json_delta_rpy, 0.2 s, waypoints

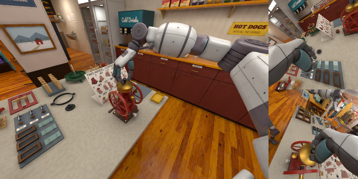R 668 -157 321, 0 0 -100, -13 99 0, 28, tips 22 33 153, 34 82 154, 9 83 155. L 662 424 338, 1 1 -100, -85 53 0, 13, tips 22 -41 154, 34 -75 155, 9 -75 155. Base. Head -22 37. Camera 211 -33 600, 74 -30 -61, -38 -93 0

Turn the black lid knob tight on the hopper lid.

{"right": {"position": {"x": 1.0, "y": 1.3, "z": 0.2}, "rotation": {"roll": 0.0, "pitch": 0.0, "yaw": 28.0}, "grip": 0.25, "thumb": {"thumb_x": -0.4, "thumb_y": -0.4, "thumb_z": 0.0}, "middle": {"middle_x": 0.0, "middle_y": 0.9, "middle_z": 0.0}}, "left": {"position": {"x": 0.3, "y": 0.5, "z": 0.0}, "rotation": {"roll": -0.5, "pitch": -0.2, "yaw": 0.0}, "thumb": {"thumb_x": 0.2, "thumb_y": -0.4, "thumb_z": 0.0}, "index": {"index_x": 0.0, "index_y": 0.1, "index_z": 0.0}, "middle": {"middle_x": -0.8, "middle_y": -0.2, "middle_z": -0.1}}, "base": {"forward": -0.5, "left": -0.1, "turn_left": 0.0}, "head": {"pan": 0.6, "tilt": 0.0}}
